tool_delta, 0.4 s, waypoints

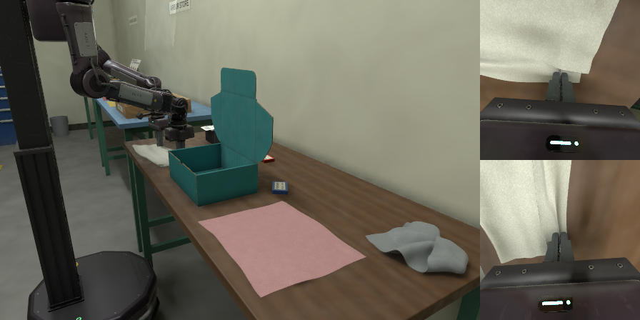R -247 429 1295, 0 100 1, 80 -1 60, 2. L -377 428 1473, 1 100 0, -63 0 77, 2. Base. Camera 446, 0 33 94, 100 0 0

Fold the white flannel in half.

R506492460501499500498 L507506460500489502498 B499499500
